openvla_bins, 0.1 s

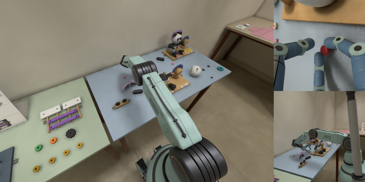R 122 -132 922, 81 35 47, -58 52 63, 20, tips 0 -18 146, 16 8 146, -16 9 146. Base. Head -31 52. Camera 675, 0 -62 -79

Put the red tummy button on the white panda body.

129 121 117 124 124 133 33 128 128 128 128 128 128 128 128 128 128 128 128 128 128
